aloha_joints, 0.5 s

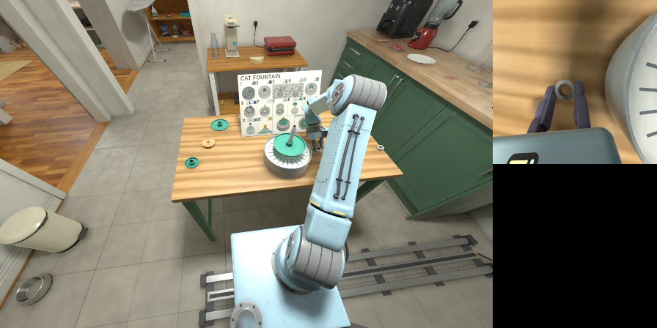R joints 28 50 13 86 -57 95 -46, 507 -227 902, -56 -15 -82, -26 97 0, 28. Torso joints 512. Base. Camera 14 176 1491, 60 -7 -80, -12 -99 0
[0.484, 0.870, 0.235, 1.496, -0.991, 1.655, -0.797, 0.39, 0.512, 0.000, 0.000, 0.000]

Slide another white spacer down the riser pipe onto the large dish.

[0.444, 0.673, 0.213, 1.430, -1.070, 1.960, -1.057, 0.27, 0.511, 0.000, 0.000, 0.000]
